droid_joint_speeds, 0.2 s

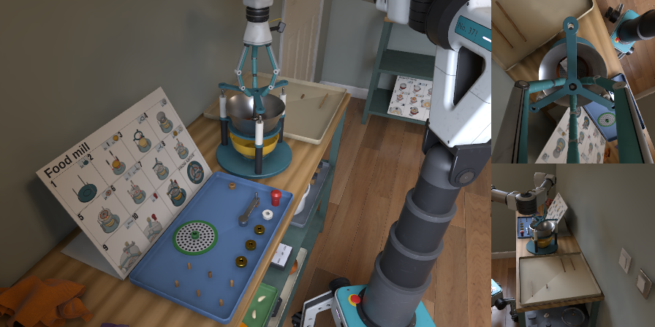R joints 79 75 -73 111 -90 97 129, 417 -341 234, 0 0 -100, 6 100 0, 33, tips 0 -24 199, 20 12 199, -19 11 199. Torso joints 458. Base. Camera 574 624 717, -11 -79 -61, -99 13 1

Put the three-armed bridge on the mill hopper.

[-0.06, 0.01, -0.02, 0.00, -0.04, -0.07, -0.01, 0.89, 0.000, 0.000, 0.000, 0.000, 0.000, 0.000, 0.000, 0.000, 0.000, 0.000, 0.000, 0.000, 0.00]
